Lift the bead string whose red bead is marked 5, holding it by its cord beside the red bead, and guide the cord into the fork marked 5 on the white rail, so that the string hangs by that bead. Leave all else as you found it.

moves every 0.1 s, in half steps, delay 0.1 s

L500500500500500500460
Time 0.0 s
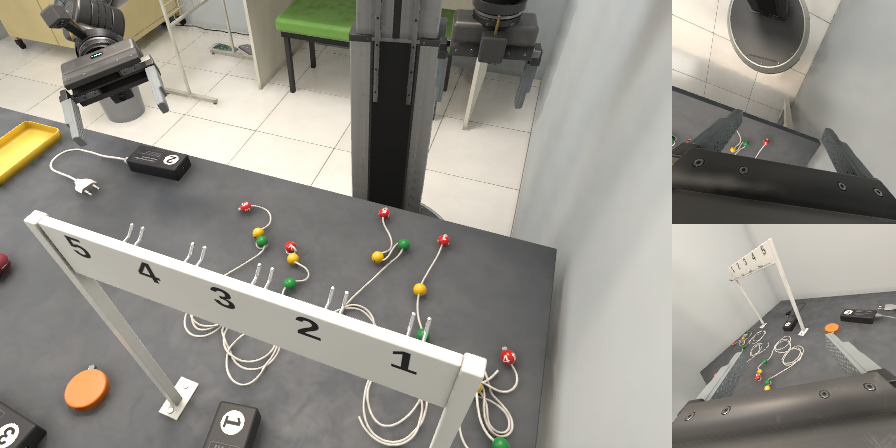C548 R420594376539525411408517465110e404580499 L549605400500600500598500478110e554491354

L499502498500496500460
L497504495498488501460e502506499
L491508489494474502460e504518495
L485510484492460503460e512528492
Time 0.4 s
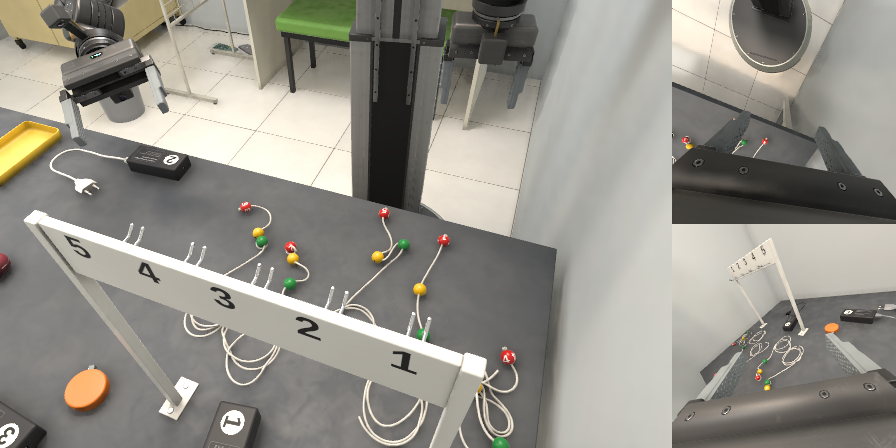C548 R420594376539525411408517465110e404580499 L549606399500600499599500483083e554492354

L478516478491444504460e512540492
L473520474489432505468e507550493
L471520474488428508500e510556493
L471520474488426511500e513562494
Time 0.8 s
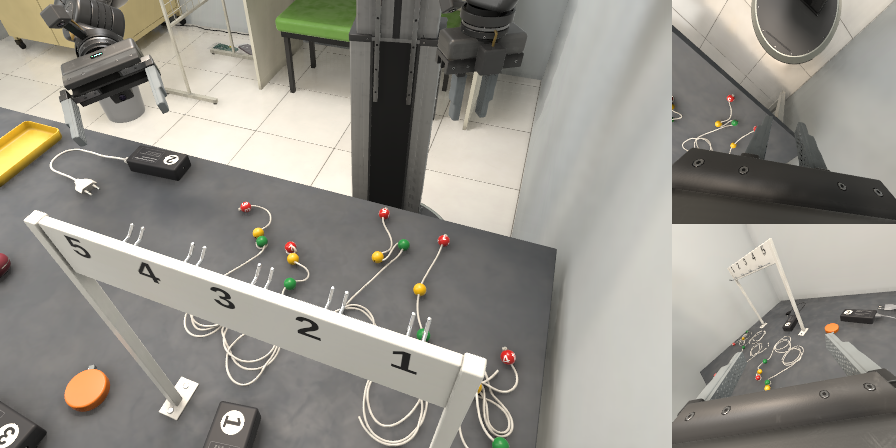C548 R420593376539525411408517465110e404580499 L544609395499600493597503524030e556499353

L472522476488426511500e511568495
L470520477489426512500e496554505
L468520478488424515500e478538510
L470522479489426517500e466522513
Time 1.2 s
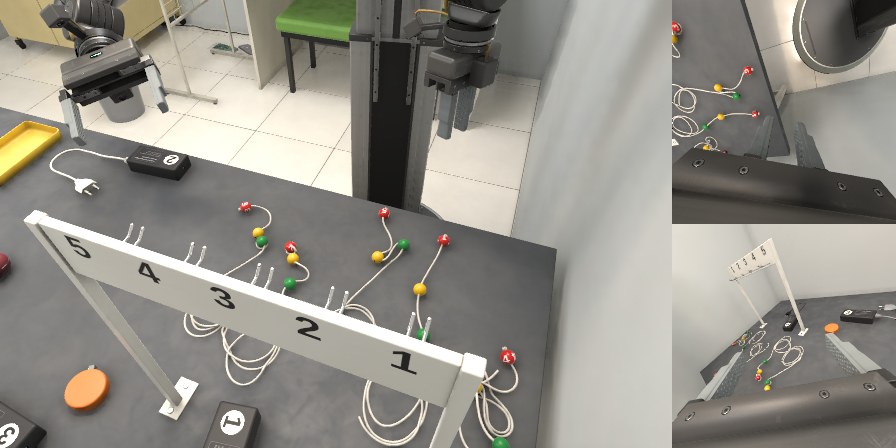C548 R420593376539525411408517465110e404580499 L538613390497599484572513568030e559511352

L466520482491426518500e463516513
L467520483491426518500
L467520483490426521500
L470520484491428523500
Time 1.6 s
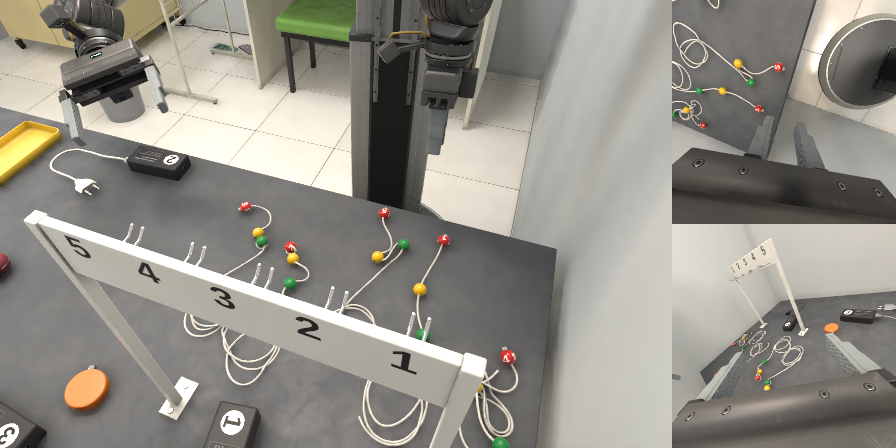C548 R420594376539525411408517465110e404580499 L531617386496597475526525593030e552515355

L470520487492428524500
L471518488493428526500
L469520489493428529500
L469518489493430529500
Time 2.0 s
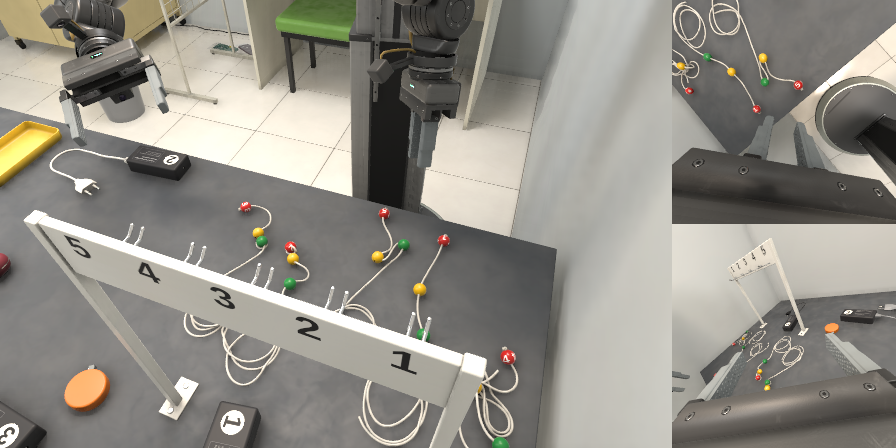C548 R420594376539525411408517465110e404580499 L525621383494594468473530592030e546520358

L470520491495430529500e465518523
L470520491497430531500e465514523
L471520493495430532500
L471518495495430532500
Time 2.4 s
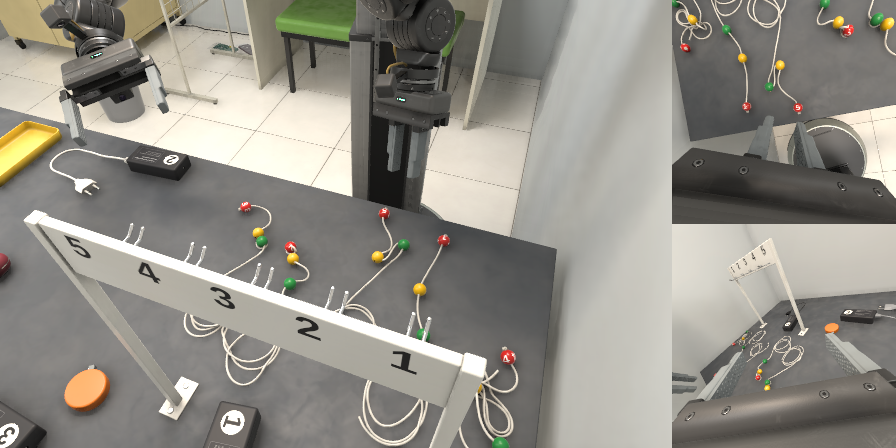C548 R420594376539525411408517465110e404580499 L519626382492592461428522566030e540524361

L474516498497436531500
L477516498497444528500
L483512497498458523500
L489508498498472516500
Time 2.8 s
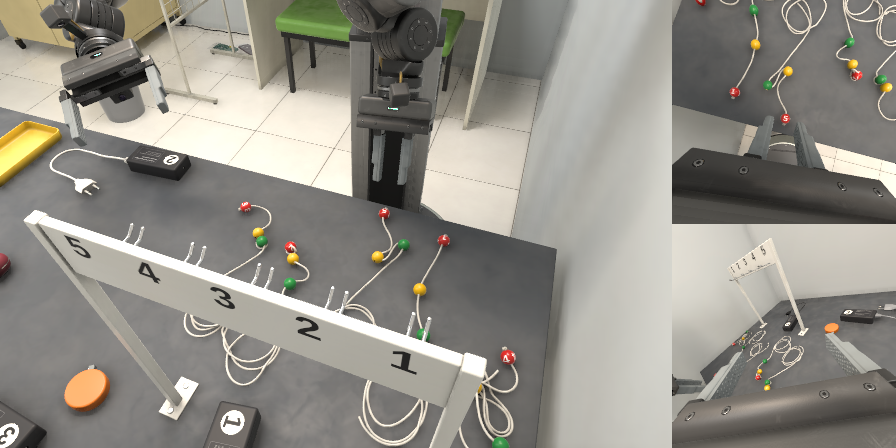C548 R420594376539525411408517465110e404580499 L514629381491589455404505529030e536531365

L494504499498484508500
hold
hold
L502502499500500500490
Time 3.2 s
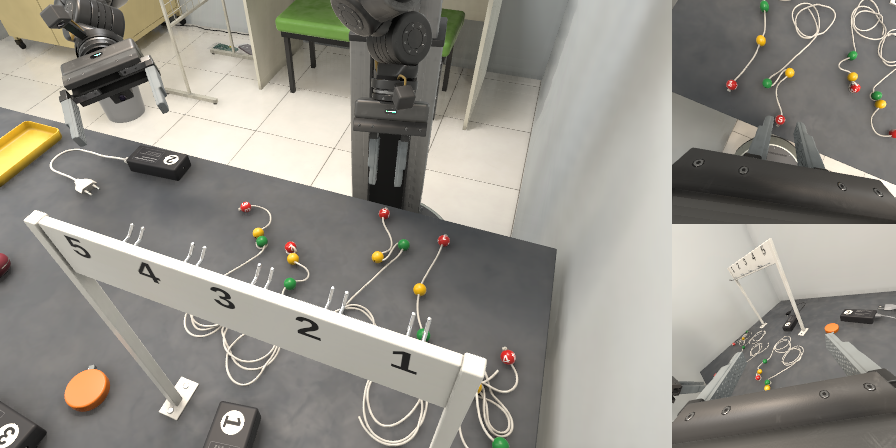C548 R420594376539525411408517465110e404580499 L513630381491588454402500519030e535533367

L500508493504498499500
L501520483509496499500
L498534472515494497500
L500544467519494497500e578524470
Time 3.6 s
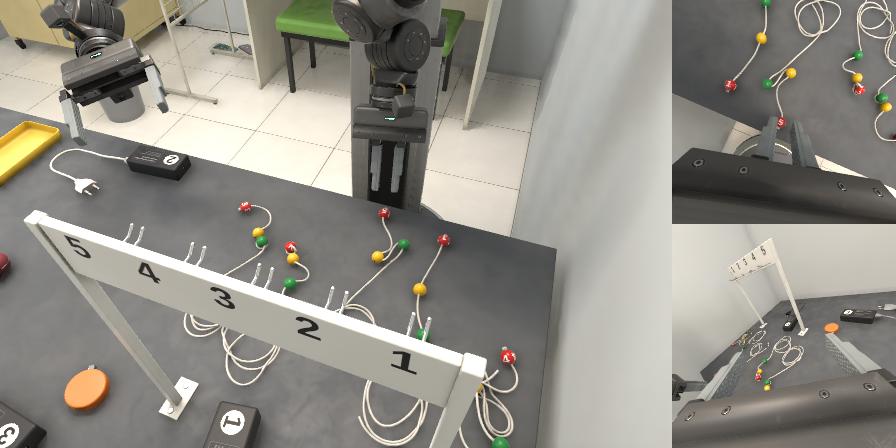C548 R420594376539525411408517465110e404580499 L513633379493590457401500517020e538534365

L499546469516496499500e575536479
L500546478512498499500e559542492
L498536489e536536500
L498524497e524528503
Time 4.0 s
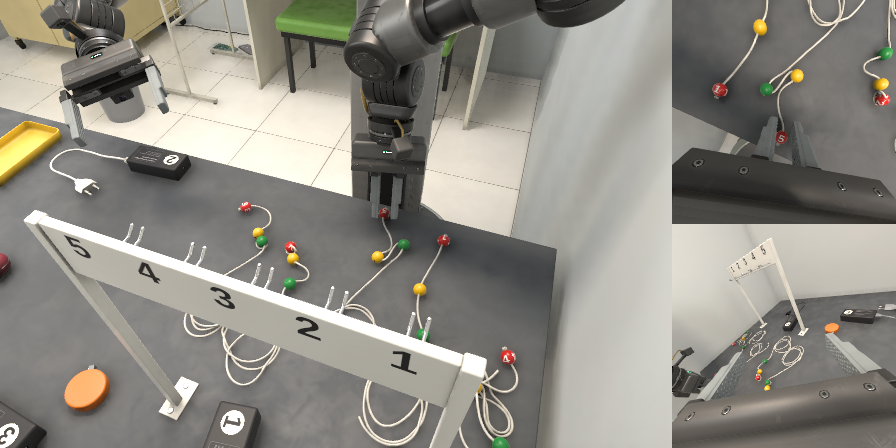C548 R420594376539525411408517465110e404580499 L512642373495594466401500514020e551540361

L500512500
hold
hold
hold
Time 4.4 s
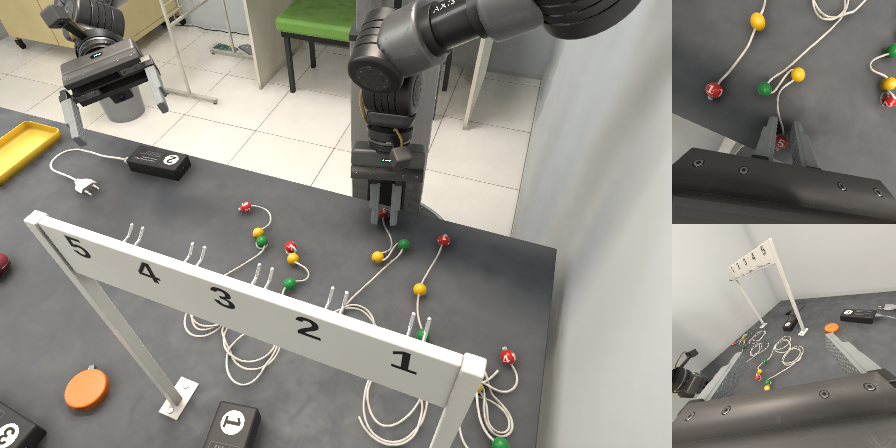C548 R420594376539525411408517465110e404580499 L512644373495594466401500515020e554544362

hold
L500502500
L500506500500498500500
L500510500
L500510500
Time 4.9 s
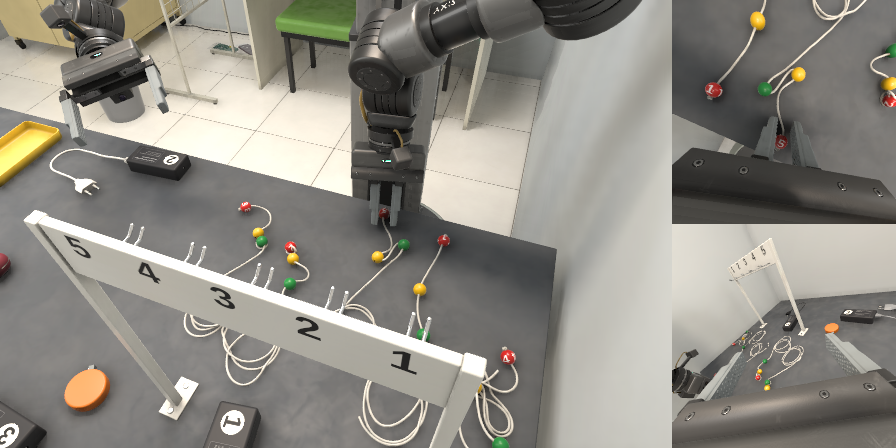C548 R420594376539525411408517465110e404580499 L512645373495594466401500514020e554544362

L500510500
L500508500
L500508500
L500500500
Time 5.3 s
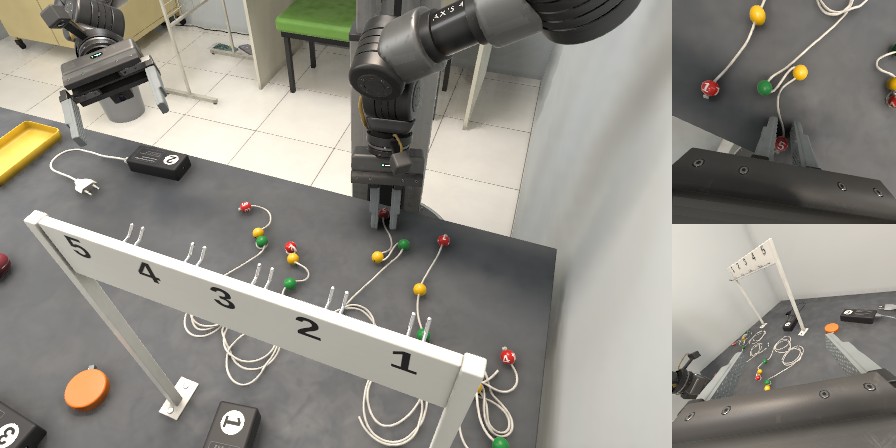C548 R420594376539525411408517465110e404580499 L512646373496594466401500514020e554545362

hold
hold
hold
hold
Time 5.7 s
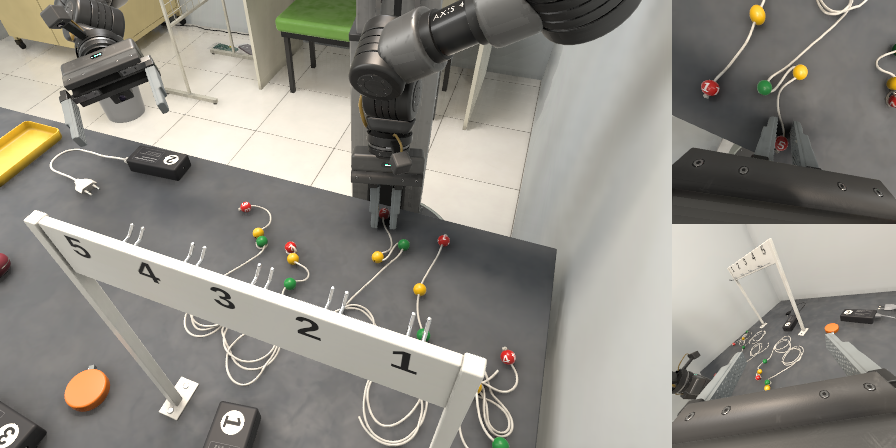C548 R420594376539525411408518465110e404580499 L512646373495594466401500514020e554545362

hold
L500500500500500500480
hold
hold
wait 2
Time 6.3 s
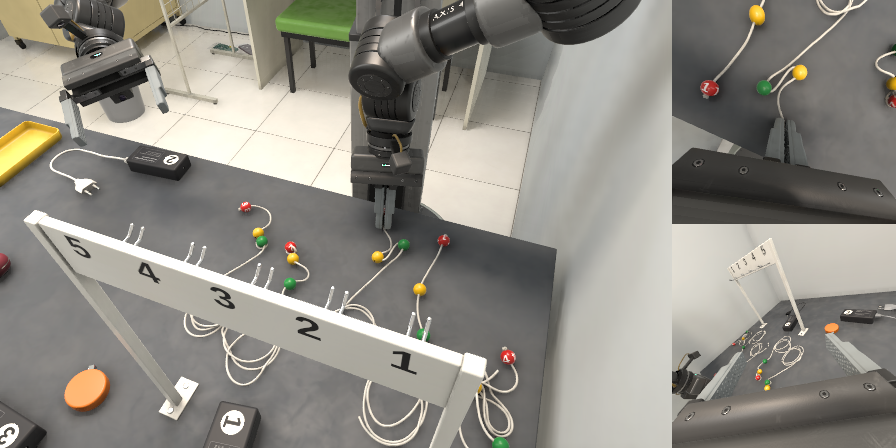C548 R420594376539525411408517465110e404580499 L512646373495594466401500514002e554545362

hold
hold
hold
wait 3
L500494500501498502500
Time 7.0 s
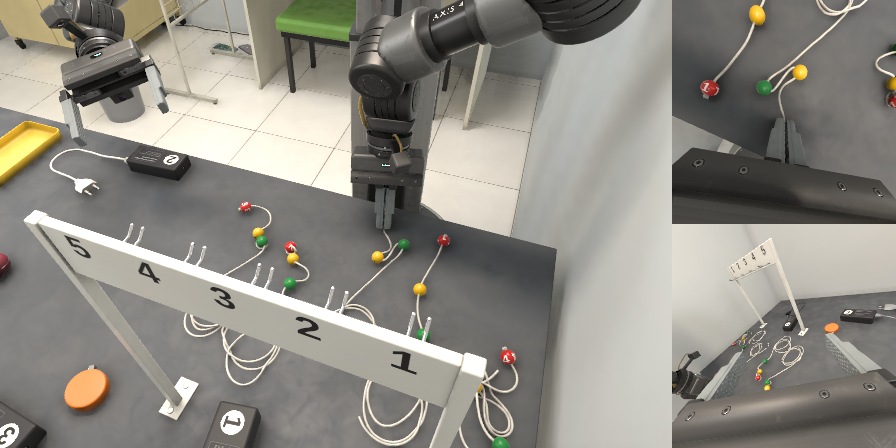C548 R420594376539525411408517465110e404580499 L512646373495594466401500514002e554545362

L497486499499498503500
L495472496497496502500
L494460494495492503500
L492446491496488508500
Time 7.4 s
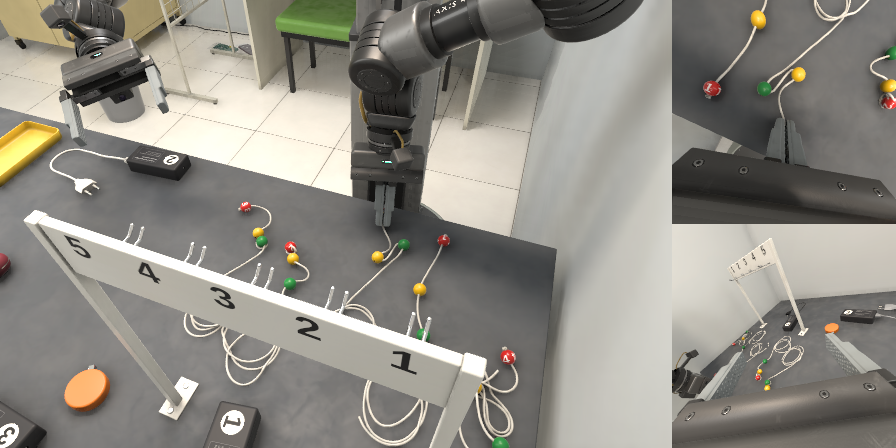C548 R420594376539525411408517465110e404580499 L512644372495594465401499512002e554544362

L489436488495482511500e489462488
L486426486494474516500e476440485
L482420483496468519500e465420487
L480420480497462524500e470414487
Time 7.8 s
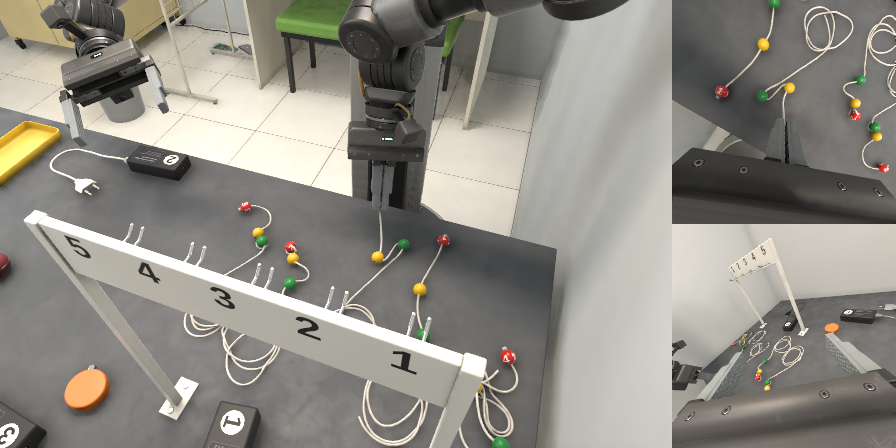C548 R420594376539525411408517465110e404580499 L510631370492592461400491500002e552536359

L478422478499454527500e475414488
L476426478502448532500e486424490
L475426476503444537500e488424493
L473430474504442538500e493428493
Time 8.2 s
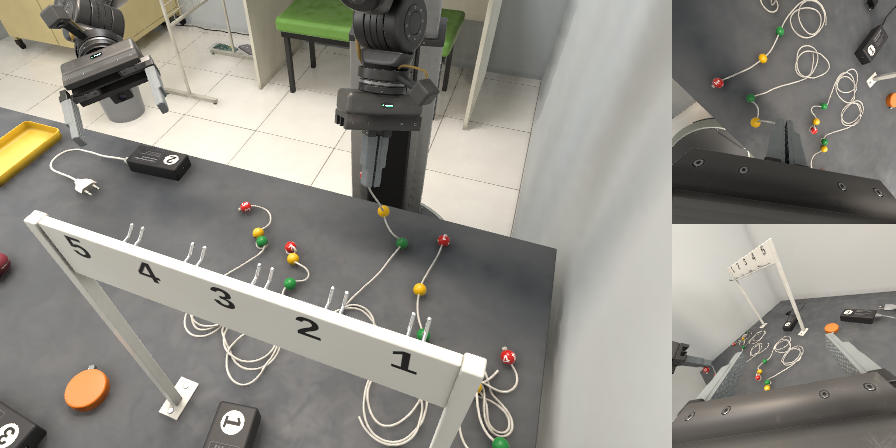C548 R420594376539525411408518465110e404580499 L505615366487589457409472470002e547519357

L472428473505440540500e495430496
L473428474505440540500e489426502
L472428473504442538500e489434505
L470430472504442538500e494440506
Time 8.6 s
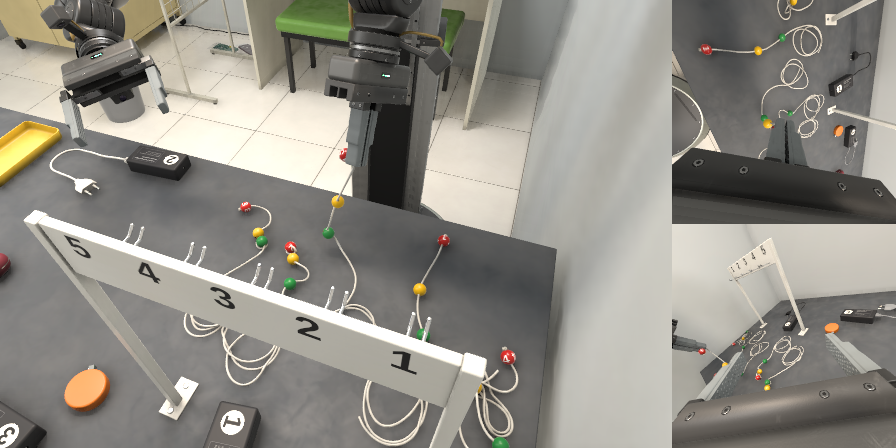C548 R420594376539525411408518465110e404580499 L500601361481586453439453437002e545504357

L467434469507442539500e496440508
L461434463509444542500e500442507
L455436460512444543500e513456501
L450440457513446544500e515478497
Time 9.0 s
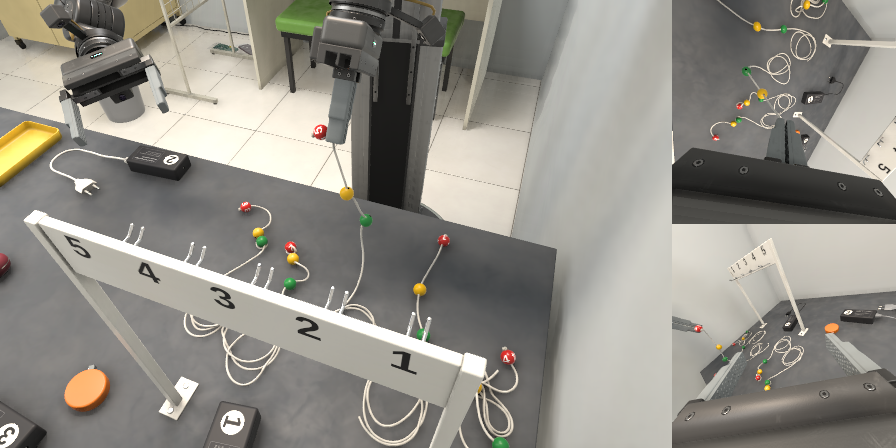C548 R420593376539525411408517465110e404580499 L493587355478583449483445418002e544492358

L446444454514448543500e518486495
L441446450515448545500
L440446449515450545500
L437446448515450545500
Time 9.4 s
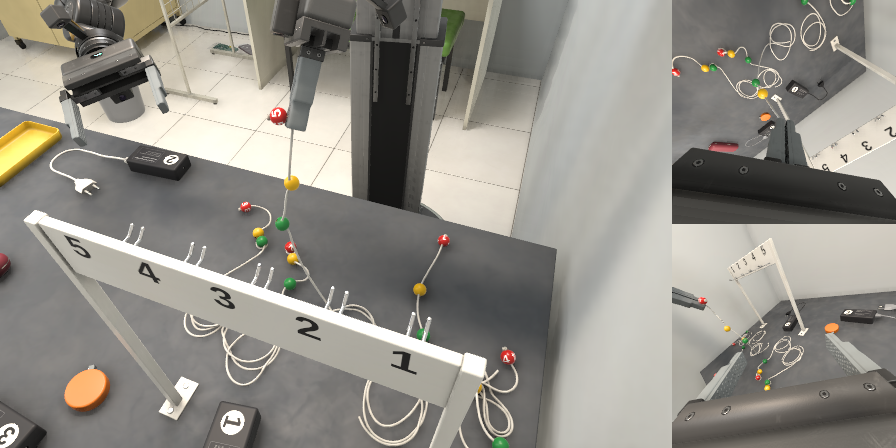C548 R420594376539525411408518465110e404580499 L482575346472581448530456415002e547488357

L438448450515450545500
L444452455515454541500
L452456460513460537500
L461464466509466532500
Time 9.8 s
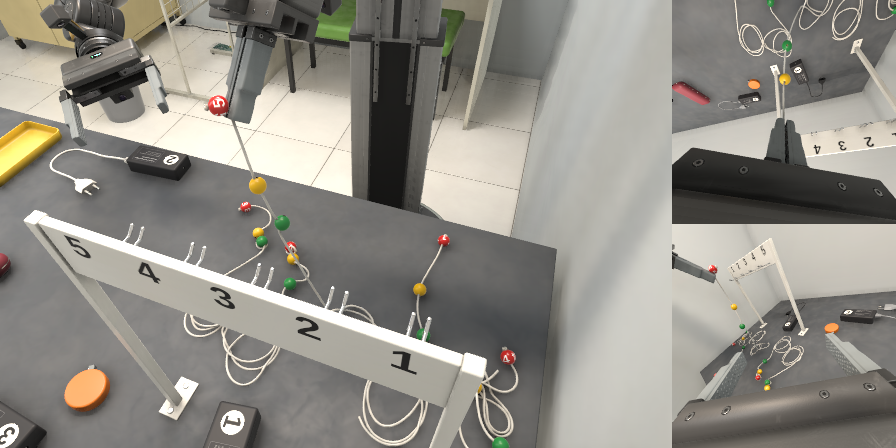C548 R420594376539525411408517465110e404580499 L469565336467578446568480429002e547489357

L468472473507474524500
L478480481505482518500
L485486488505488511500
L494492494
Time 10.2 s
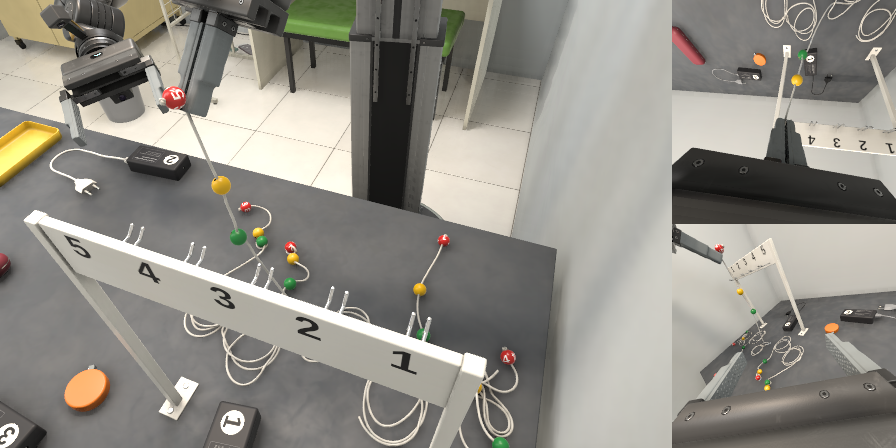C548 R420594376539525411408517465110e404580499 L462559330464575444583498444002e545490358

hold
L502500499498500501500
hold
hold
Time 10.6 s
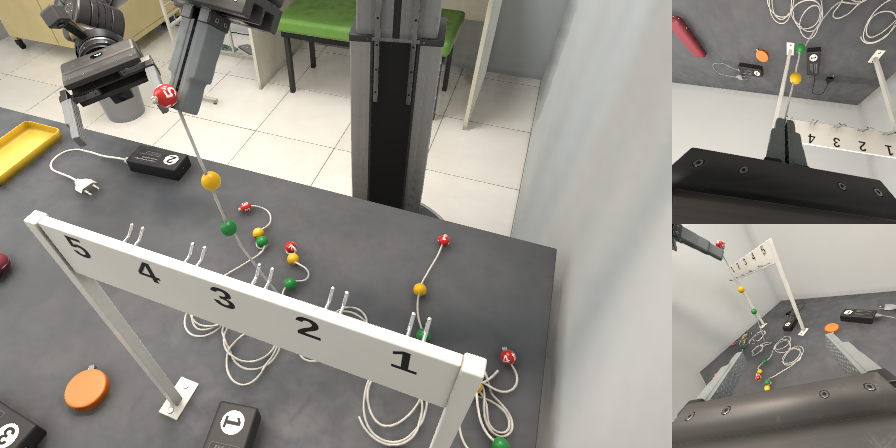C548 R420594376539525411408517465110e404580499 L461558329463574444584501446002e545491358

hold
hold
hold
hold
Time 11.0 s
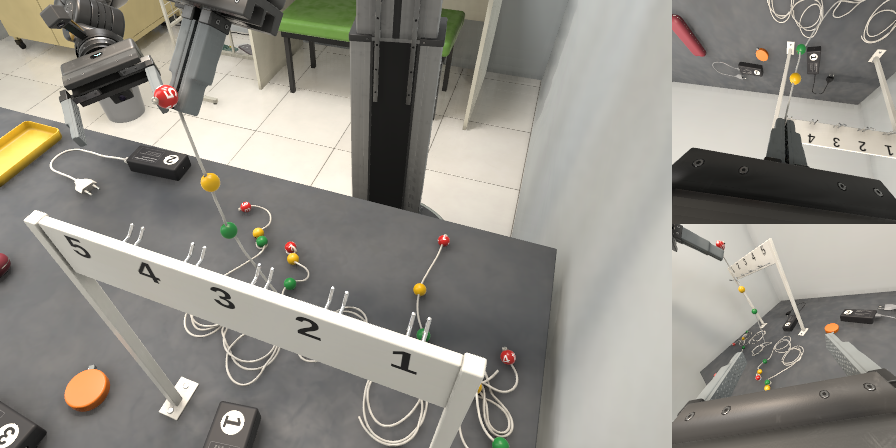C548 R420594376539525411408517465110e404580499 L461558329463574444584501446002e545491358

hold
hold
hold
hold
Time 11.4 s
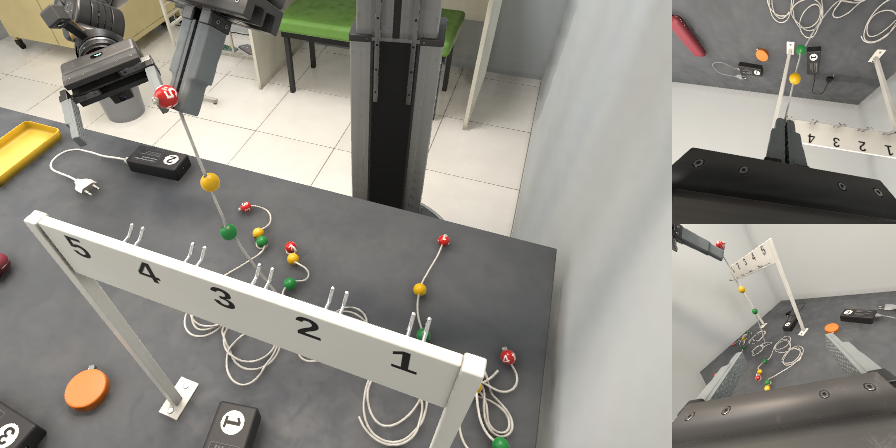C548 R420594376539525411408517465110e404580499 L461558329463574444584501446002e545491358

hold
hold
hold
hold
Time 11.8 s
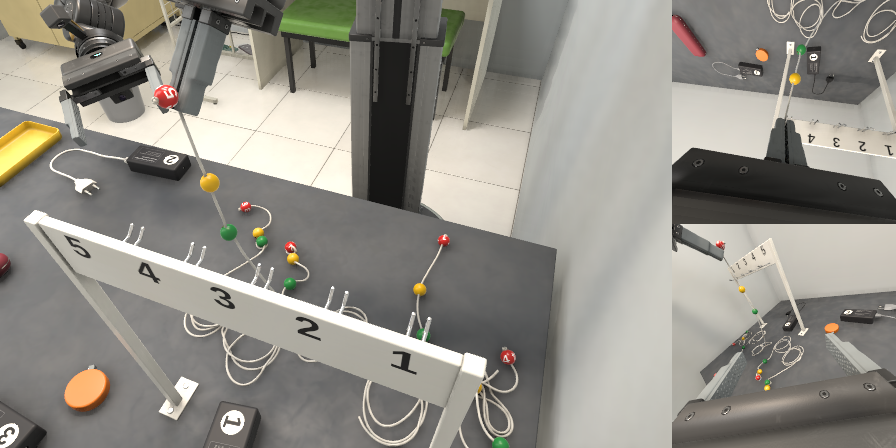C548 R420594376539525411408517465110e404580499 L461558329463574444584501446002e545491358

hold
hold
hold
hold
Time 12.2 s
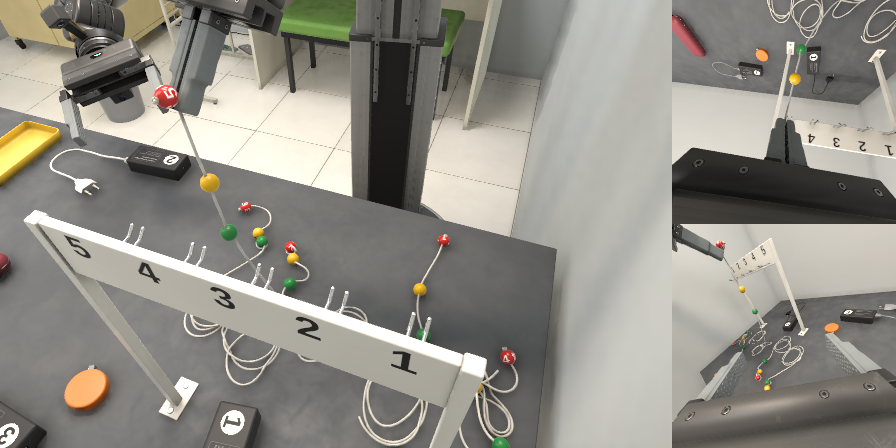C548 R420594376539525411408517465110e404580499 L461558329463574444584501446002e545491358

hold
hold
hold
hold
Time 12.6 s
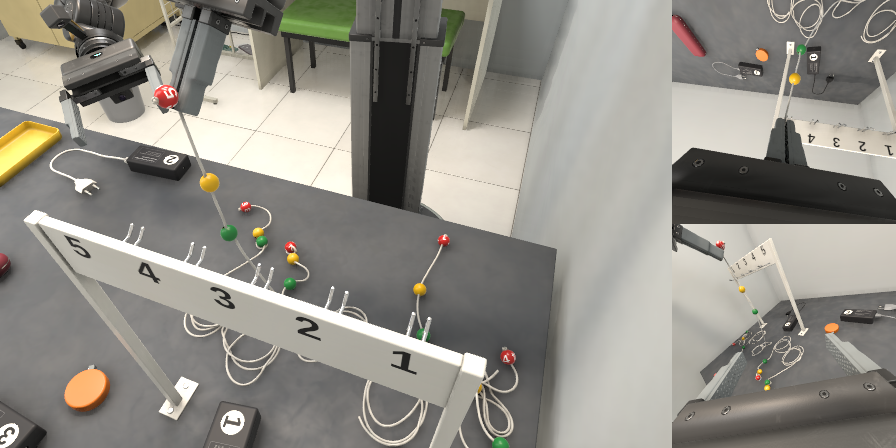C548 R420594376539525411408517465110e404580499 L461558329463574444584501446002e545491358

hold
hold
hold
hold
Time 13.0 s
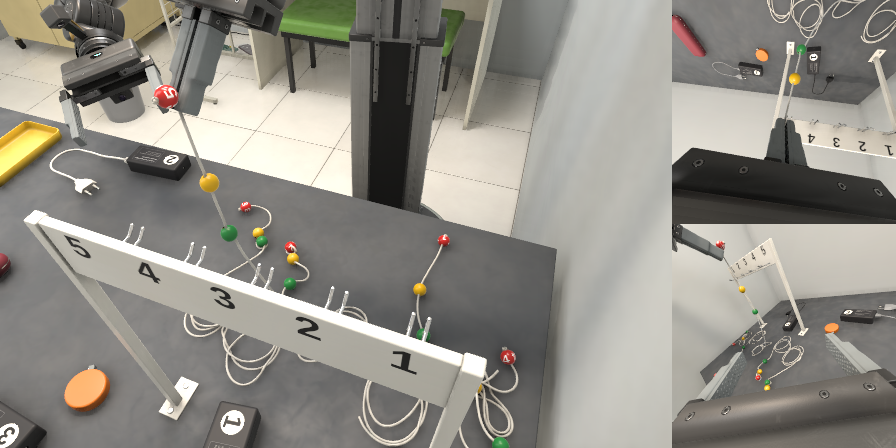C548 R420594376539525411408517465110e404580499 L461558329463574444584501446002e545491358

hold
hold
hold
hold
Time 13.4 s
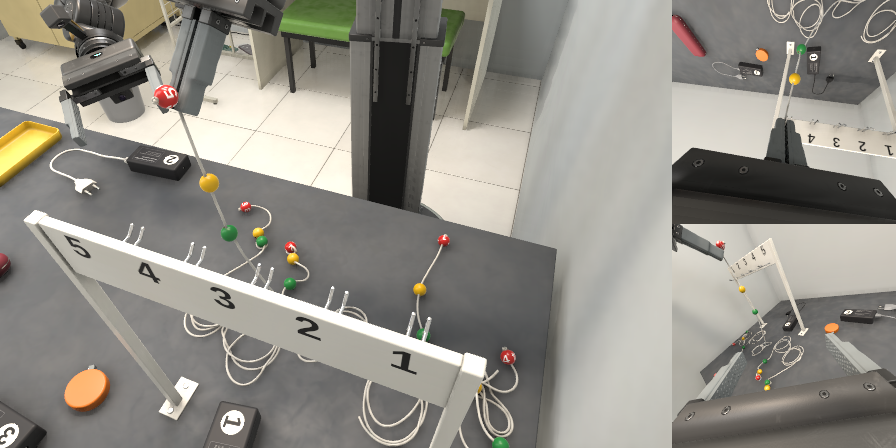C548 R420594376539525411408517465110e404580499 L461558329463574444584501446002e545491358

hold
hold
hold
hold
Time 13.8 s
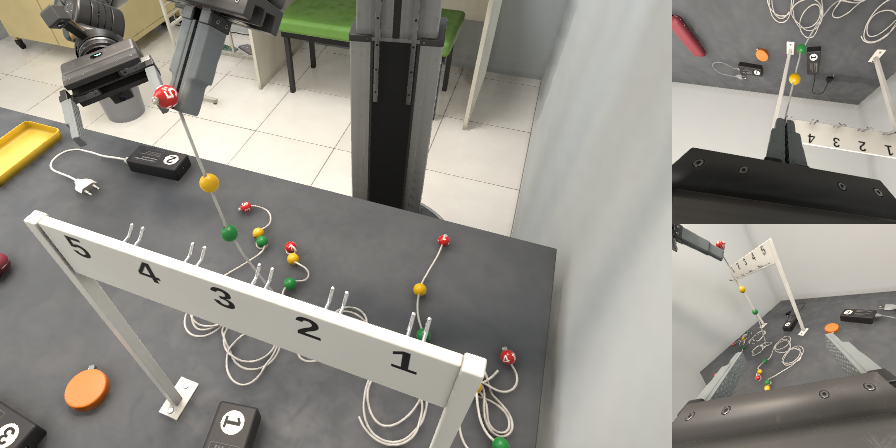C548 R420594376539525411408517465110e404580499 L461558329463574444584501446002e545491358

hold
hold
hold
hold
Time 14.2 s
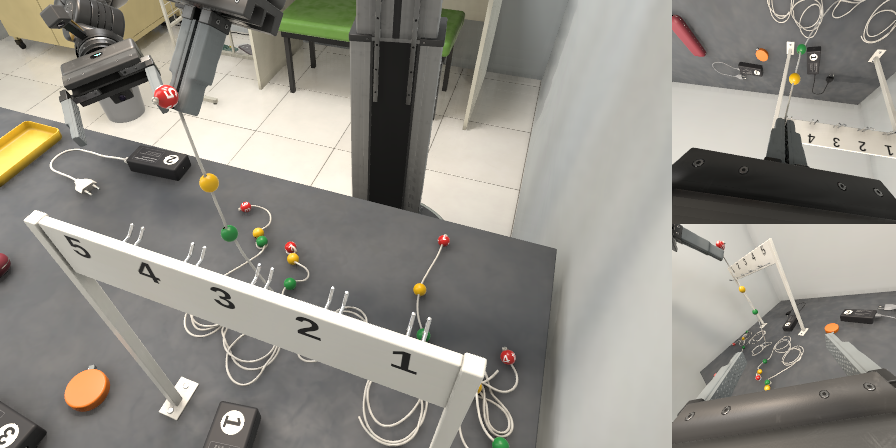C548 R420594376539525411408517465110e404580499 L461558329463574444584501446002e545491358

L498502497500498500500
L495506489500496500500
L494514480502494499500
L490520471501492497500
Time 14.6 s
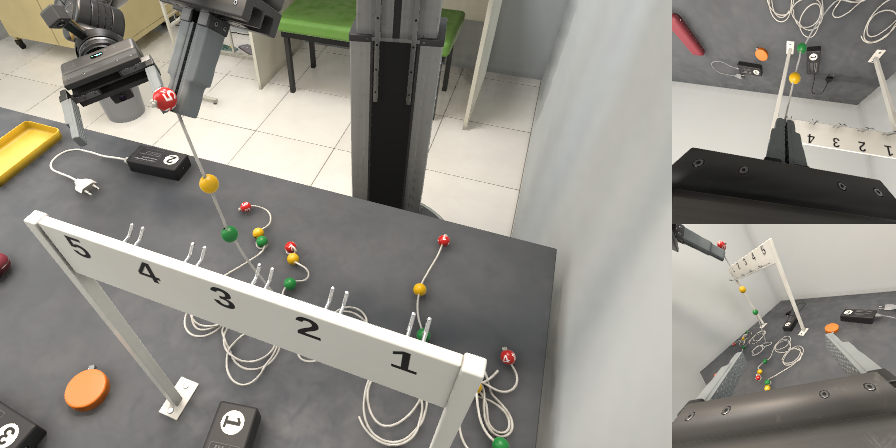C548 R420594376539525411408517465110e404580499 L461558328464574443585501447002e544491358

L486524461499490498500
L483524456498490501500
L482524454498490501500
L483524453500490500500
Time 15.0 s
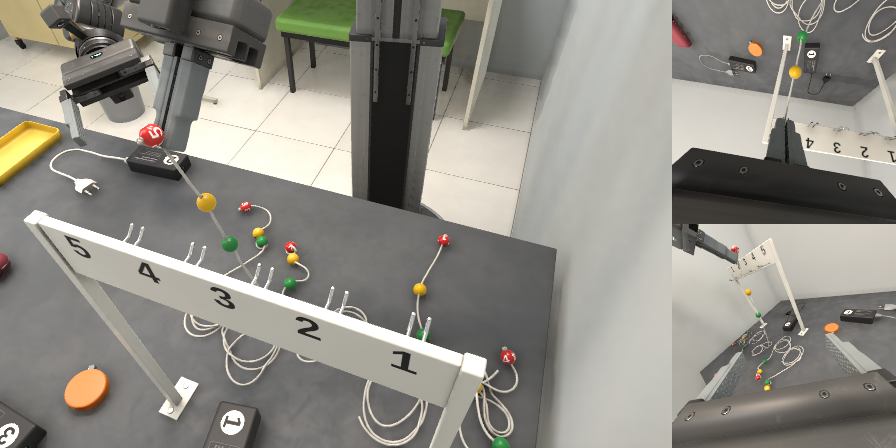C548 R420594376539525411408517465110e404580499 L458563321468575442588500452002e540495360

L485518459e475534509
L489514469500496500500
L493508478
L495504489
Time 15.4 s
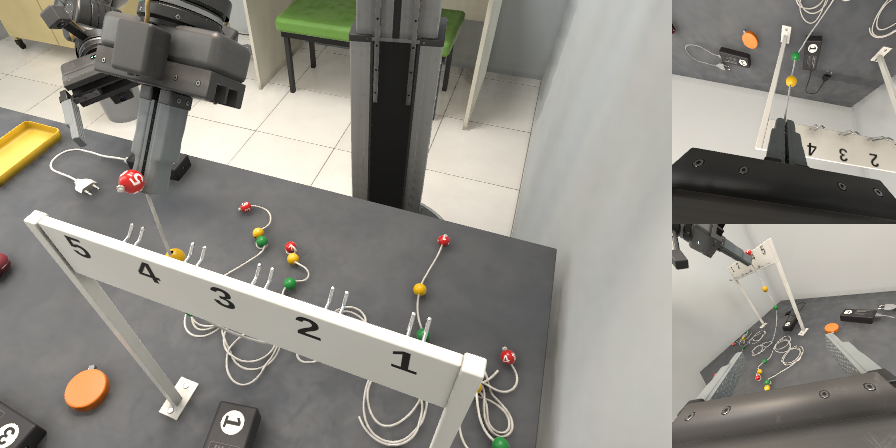C548 R420594376539525411408518465110e404580499 L455567313472575440590500457002e535501362

L499502496
hold
hold
L498500497
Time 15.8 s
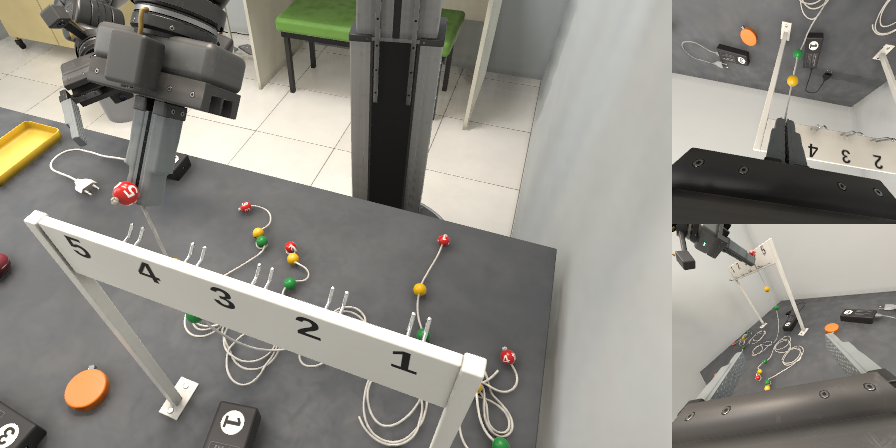C548 R420594376539525411408517465110e404580499 L455568311472575440590500457002e534502363

L497498495
L496498491498502501500
L494498484
L494502480
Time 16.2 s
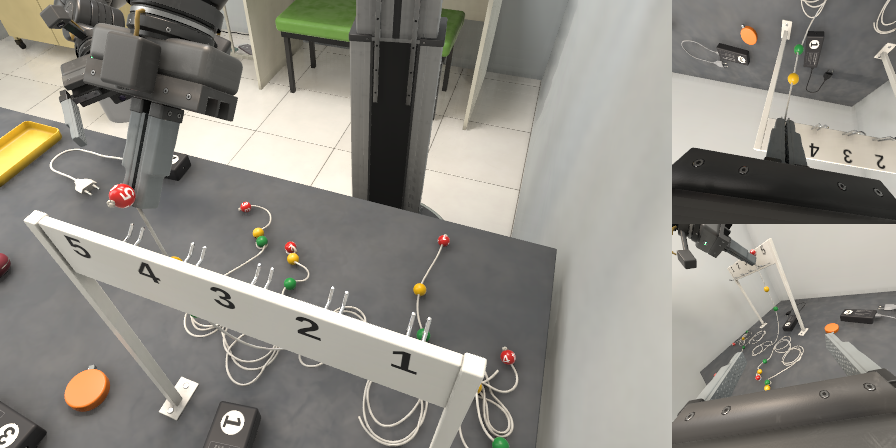C548 R420594376539525411408518465110e404580499 L454567310471574440590500457002e533502363

L492502481500502500500
L493504483
L493506486
L495508489
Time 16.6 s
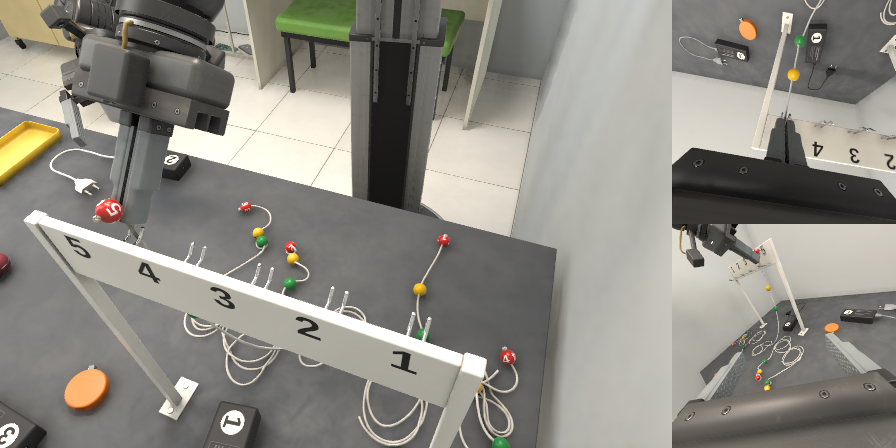C548 R420594376539525411408518465110e404580499 L453568306471574440590500456002e531503364

L497510492
hold
L501506497
hold
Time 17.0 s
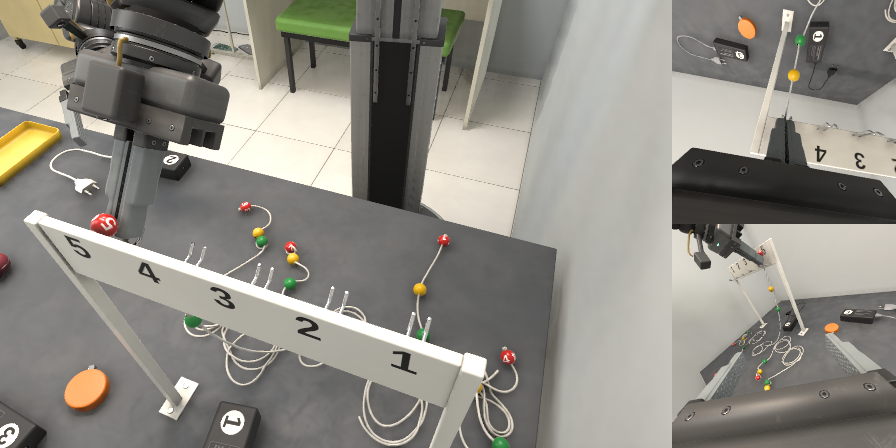C548 R420594376539525411408518465110e404580499 L452570304470574440590500456002e530505365

hold
hold
hold
L501500502500500500526
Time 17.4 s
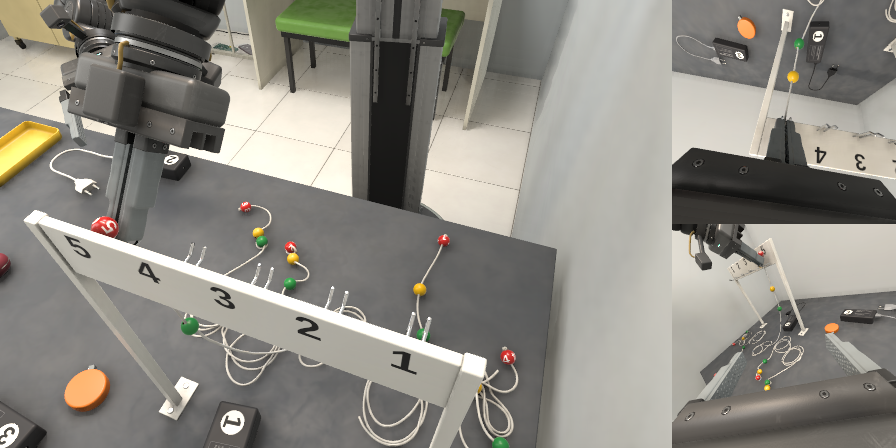C548 R420594376539525411408517465110e404580499 L452570304470574440590500456002e529506365

hold
hold
hold
hold
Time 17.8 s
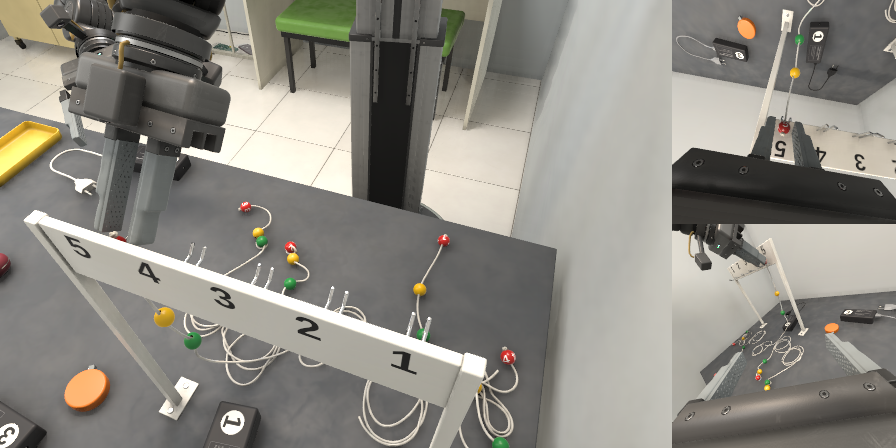C548 R420594376539525411408517465110e404580499 L452570304470574440590500456028e530505365

hold
L502494503
L504488507
L509480518
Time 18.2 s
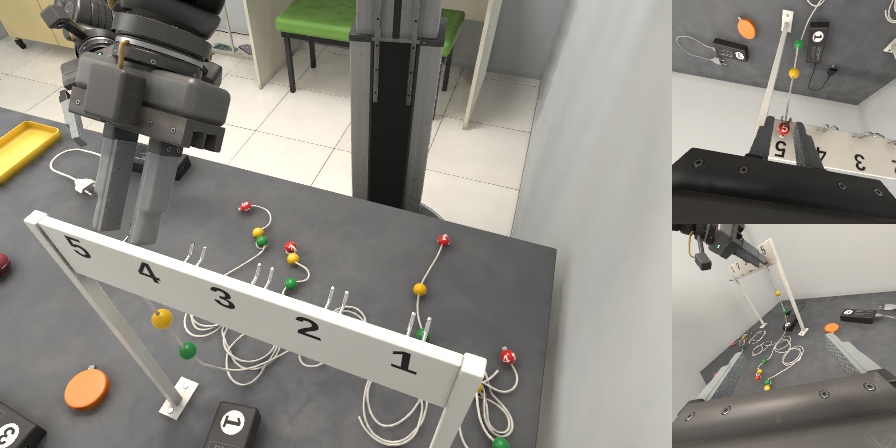C548 R420594376539525411408518465110e404580499 L452570305470574440590500456028e530505365

L514474532500502500500
L519468550501506502500
L525468560500508500500e549468477
L528470568500512500500e547468476
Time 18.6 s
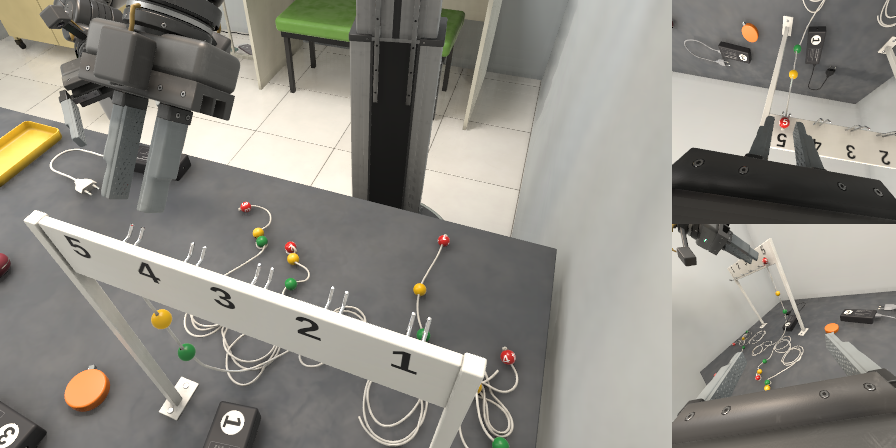C548 R420594376539525411408518465110e404580499 L454565311469574440589500454028e535501362

L528472571502514499500e543468481
L522478555502510499500
L514486536502506499500
L507494517
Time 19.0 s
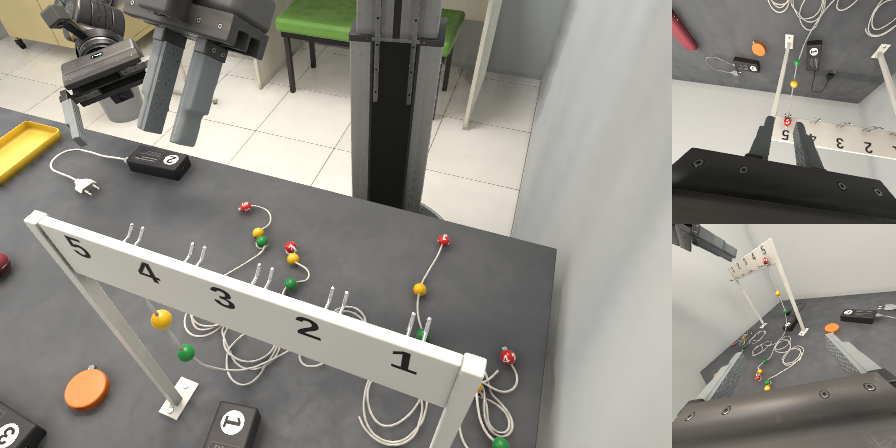C548 R420594376539525411408517465110e404580499 L460559323464574443585500447028e544495358

L502500506500502500500
hold
hold
hold
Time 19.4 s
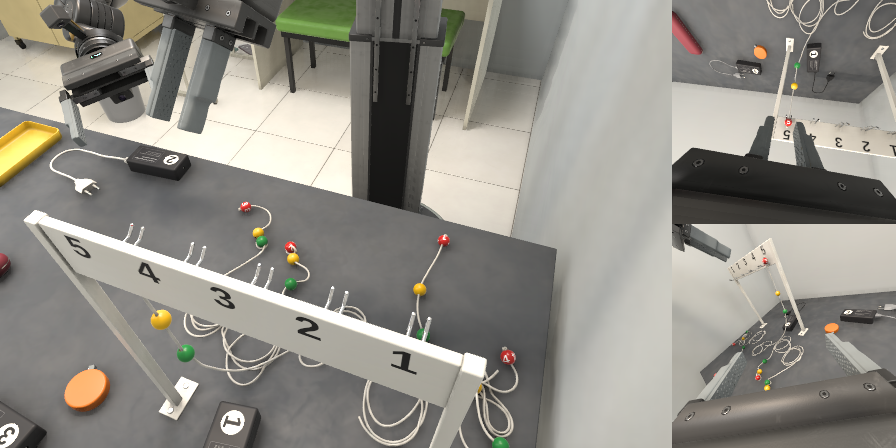C548 R420594376539525411408518465110e404580499 L460559326464574444584500446028e545495357

hold
hold
hold
hold
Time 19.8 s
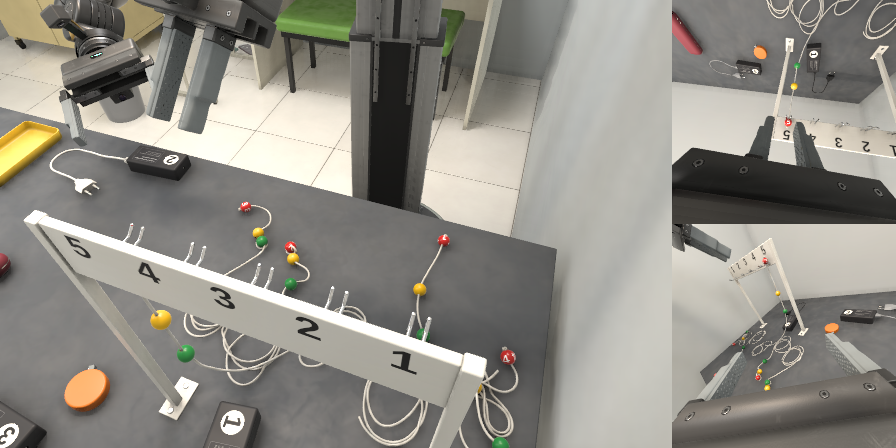C548 R420594376539525411408517465110e404580499 L460559326464574444584500446028e545495357

hold
L501498502
hold
hold
